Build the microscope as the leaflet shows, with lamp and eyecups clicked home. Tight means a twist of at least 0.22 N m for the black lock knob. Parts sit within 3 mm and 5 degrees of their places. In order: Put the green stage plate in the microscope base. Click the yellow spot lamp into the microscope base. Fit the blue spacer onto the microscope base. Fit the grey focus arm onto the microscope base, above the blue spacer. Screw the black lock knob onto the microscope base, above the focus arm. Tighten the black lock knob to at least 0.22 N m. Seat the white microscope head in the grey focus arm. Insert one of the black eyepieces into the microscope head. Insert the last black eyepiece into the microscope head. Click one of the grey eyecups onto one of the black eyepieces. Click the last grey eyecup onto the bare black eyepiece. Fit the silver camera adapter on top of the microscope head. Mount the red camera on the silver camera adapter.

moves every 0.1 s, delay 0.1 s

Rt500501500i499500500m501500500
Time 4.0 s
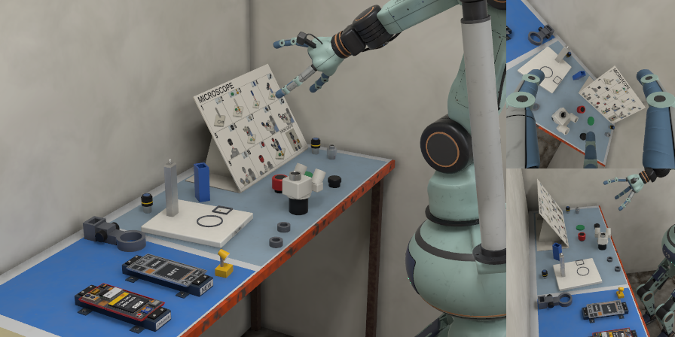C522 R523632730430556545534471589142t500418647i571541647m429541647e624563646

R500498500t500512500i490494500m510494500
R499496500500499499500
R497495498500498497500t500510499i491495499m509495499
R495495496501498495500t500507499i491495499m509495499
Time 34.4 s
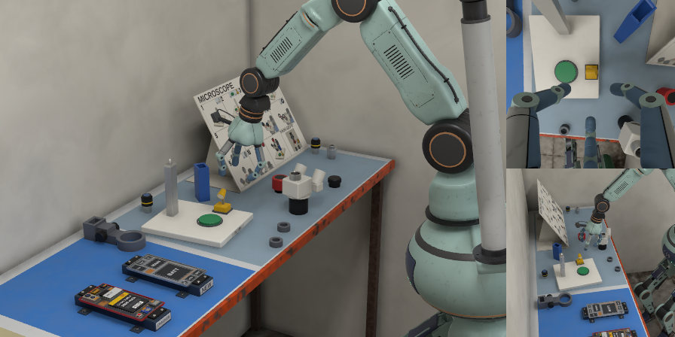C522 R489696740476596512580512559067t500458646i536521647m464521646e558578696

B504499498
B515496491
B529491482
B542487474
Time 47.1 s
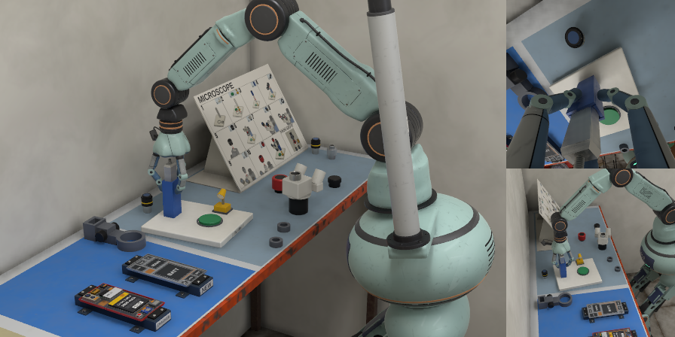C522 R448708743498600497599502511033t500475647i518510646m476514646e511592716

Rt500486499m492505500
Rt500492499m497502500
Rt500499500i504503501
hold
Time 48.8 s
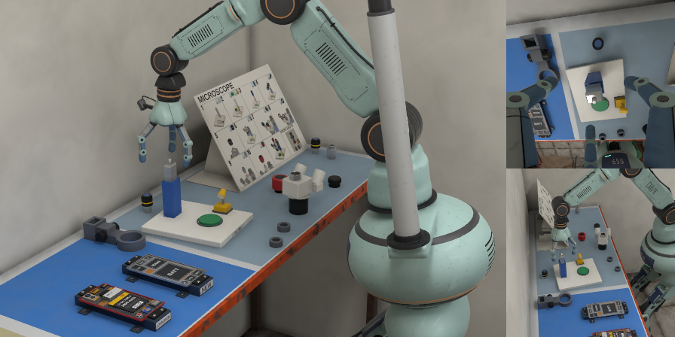C522 R444685740492600499588508547109t500438647i554532647m445531647e521581710

R488493490503482503500
R487495490503482503500
R487498489503482503500
R487500489504482502500
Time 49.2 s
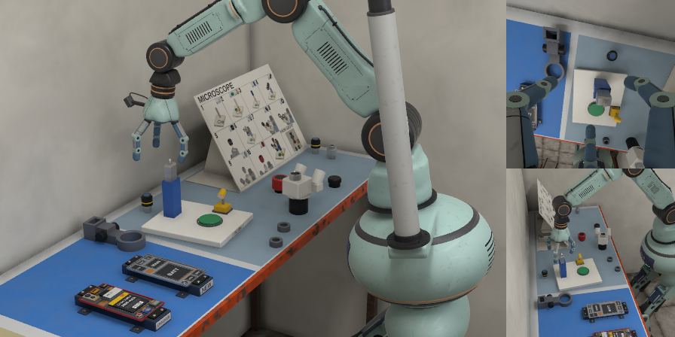C522 R439682735487599501571509570109t500438646i555532647m445531647e520581708

R487501490504483502500
R486503489504482502500
R486505489504482501500
R485506489503482501500
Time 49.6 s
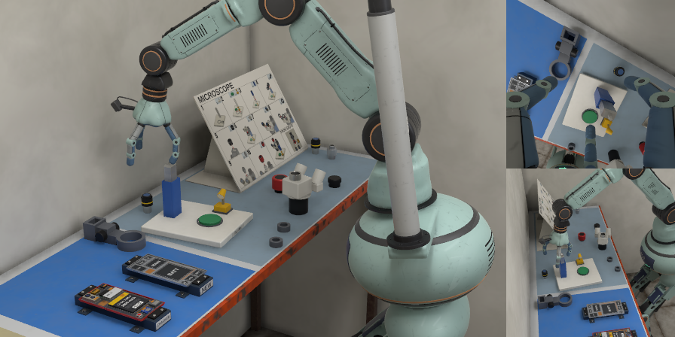C522 R433683731484599503548506587109t500438646i555532647m445531647e517583706

R485506489503482501500
R487508490504482500500
R486508490504482500500
R486509490504482500500
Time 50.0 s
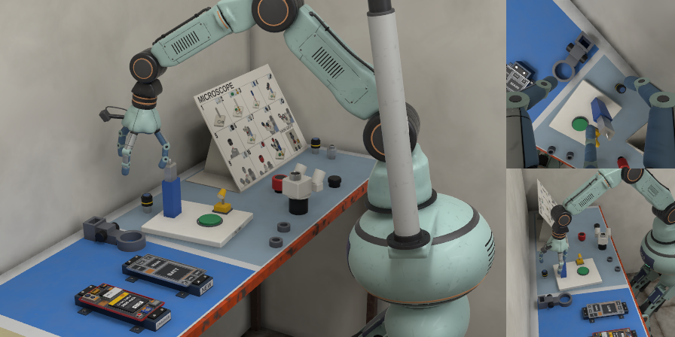C522 R426686726483598503522500598109t500438646i555532647m445531647e513587705

R487509491503482500500
R487510491503482499500
R487511492504482499500
R488511492503482499500
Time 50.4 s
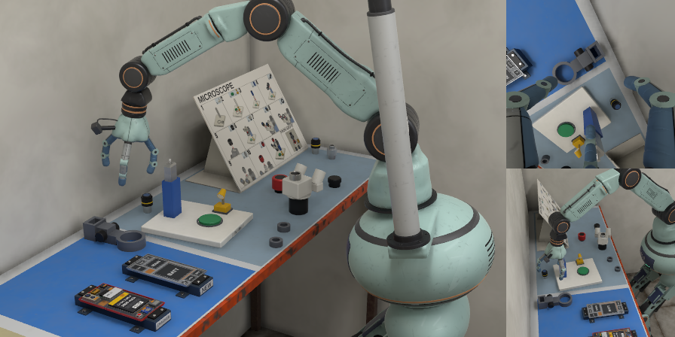C522 R420690722483598504494495600109t500438646i555532647m445531647e507592703

R489511493503482498500
R489512493503482498500
R489512494503482498500
R490512495502482497500
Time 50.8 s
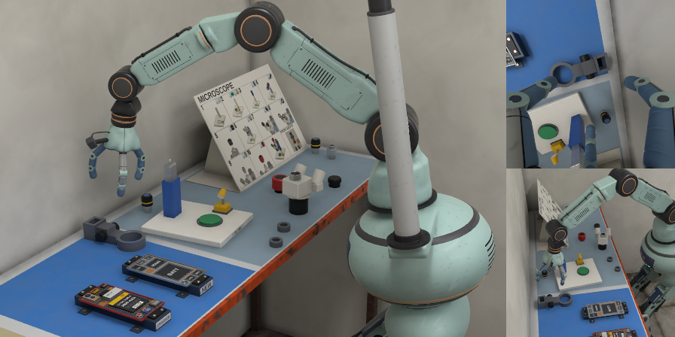C522 R415695719485599504467491594109t500438646i555532647m445531647e502599703

R490513495502482497500
R491513495502482496500
R492513496501483496500
R493514497501482496500
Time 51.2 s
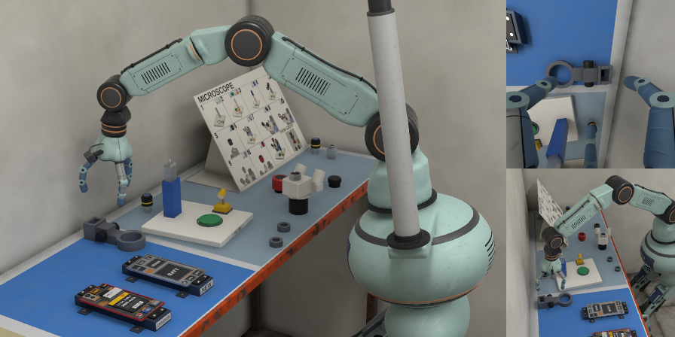C522 R411701717490599503442492581109t500438646i555532647m445531647e497607702

R494514498501482496500
R495514498500483496500
R496516499500482496500
R497515500500484496500
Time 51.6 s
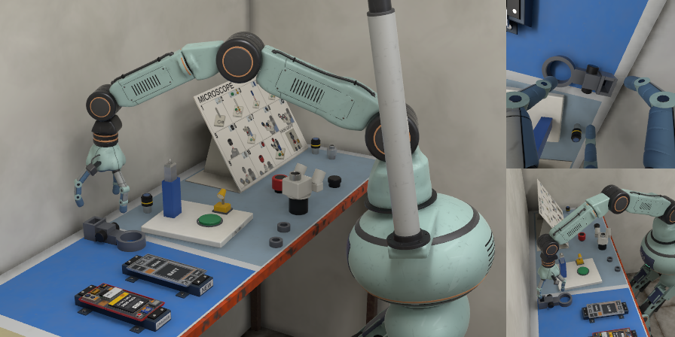C522 R409707716496600501422496562109t500438646i555532647m445531647e492617702

R498514500500486497500
R499511500500491498500
R500508500500495499500
R500504500
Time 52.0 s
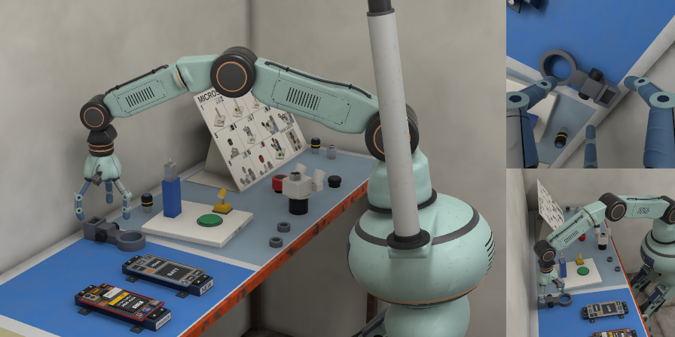C522 R408713716500600501412500547109t500438646i555532647m445531647e490623703

R500503500500499500500
hold
hold
hold
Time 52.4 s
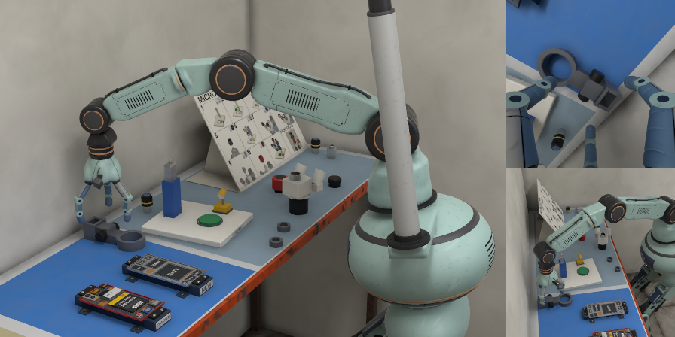C522 R408714716500600501411500545109t500438646i555532647m445531647e490623703

R498508499499500500500
R496516499499499500500
R496525499
R498529500
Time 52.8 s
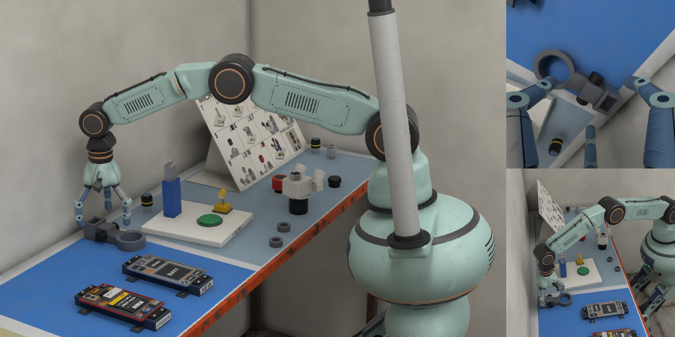C522 R407719716500600500410500545109t500438646i555532647m445531647e488629703

R500525500
R500519500500500500500
R500511500
hold
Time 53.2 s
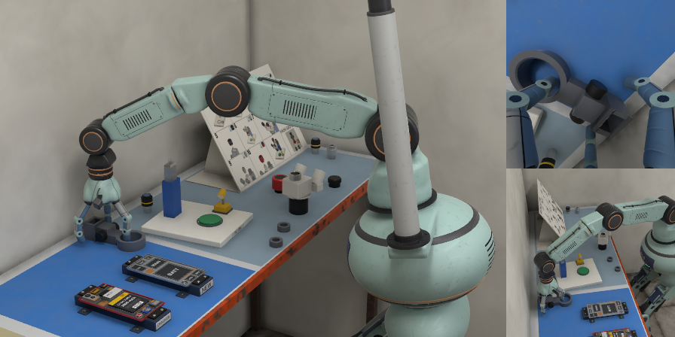C522 R407729715501600500410501544109t500438646i555532647m445531647e487635703

hold
Rt500506500i495497500m504498500
hold
Ri495497500m504498500
Ri495497500m504498500
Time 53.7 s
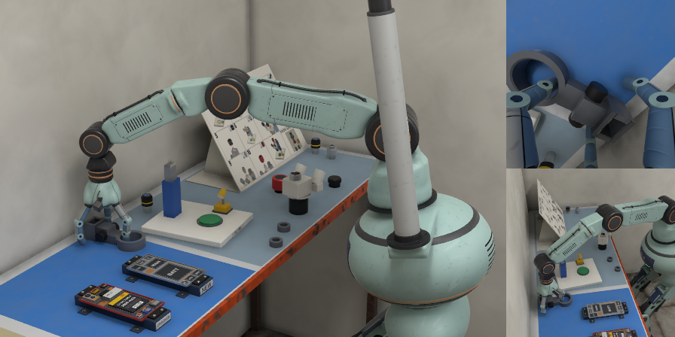C522 R407729715500600500410500544101t500443646i551529646m449530647e487634703

Ri495497500m504498500
Rt500502500i495497500m504497500
Rt500503500i495497500m504497500
Rt500499500i495497500m504497500
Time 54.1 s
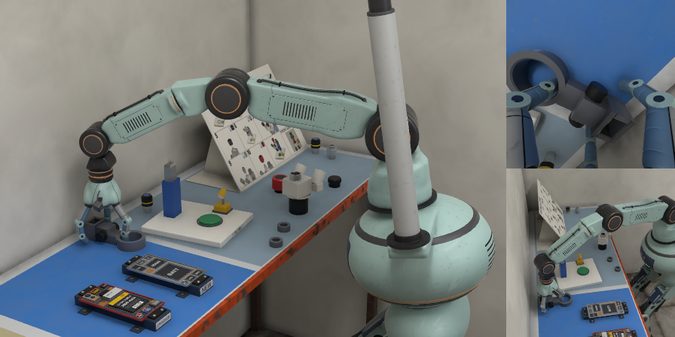C522 R407729715500600500410500544092t500443646i545526646m453527647e487634703

Ri496497500m504498500
R500500500i496497500m504498500
Ri496498500m504498500
Ri496498500m504498500
